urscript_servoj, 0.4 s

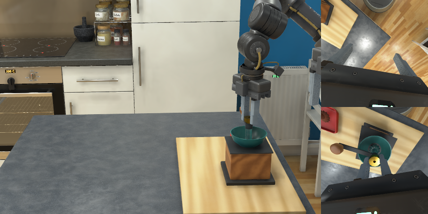R joints -32 135 42 129 -65 28 157, 406 -342 1102, 1 0 -100, -12 99 0, 26. L joints 159 -5 -138 94 -26 65 -162, 457 26 1259, 0 0 -100, 0 100 0, 110. Torso joints 736. Camera 1205 769 1623, -40 -85 -34, -90 43 -2
servoj([-0.5509, 2.3647, 0.7285, 2.2506, -1.1303, 0.4911, 2.7350]) # right
rq_move(195) # right
servoj([2.7677, -0.0887, -2.4035, 1.6366, -0.4466, 1.1283, -2.8264]) # left
rq_move(0) # left
set_torso([0.736])

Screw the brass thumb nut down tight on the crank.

servoj([-0.5500, 2.3619, 0.7283, 2.2554, -1.1252, 0.4846, 2.6853]) # right
rq_move(170) # right
servoj([2.7681, -0.0879, -2.4037, 1.6373, -0.4466, 1.1282, -2.8267]) # left
